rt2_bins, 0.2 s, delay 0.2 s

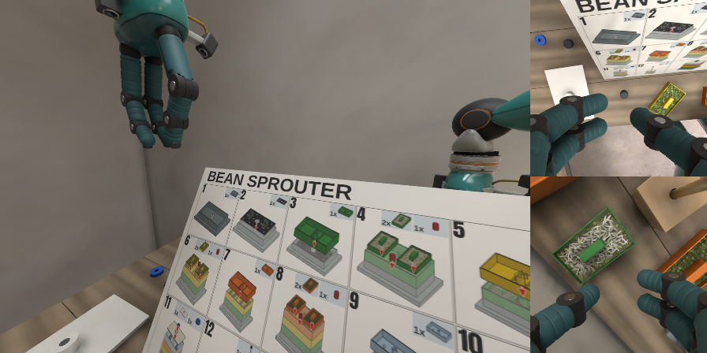R 535 -355 113, 0 0 -100, -52 85 0, 31, tips 0 -24 145, 12 23 147, -12 23 147. L 403 129 322, 1 0 -100, -55 -84 0, 18, tips 0 18 145, 12 -17 146, -12 -17 147. Base. Camera 201 4 313, 98 5 -20, 5 -100 0

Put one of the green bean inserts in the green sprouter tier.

0 127 123 126 128 128 99 193 128 128 128 128 128 128 128 128 128 128 128 128 128 128 128 219 128 128 128 128 128 128 128 128 128 128 128 128
